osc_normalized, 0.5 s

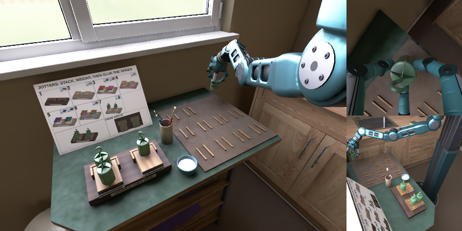R 768 -85 124, 26 -3 -97, -84 -50 -21, 39, tips 0 -29 152, 23 13 151, -24 14 151. Base. Camera -103 266 551, 80 -10 -59, -14 -99 -2

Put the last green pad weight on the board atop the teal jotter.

[0.004, 0.004, 0.300, 0.000, 0.000, 0.000, 0.67, 0.000, 0.000, 0.000, 0.006, 0.000, 0.000, 0.000, 0.000, 0.000, 0.000, 0.000, 0.000]
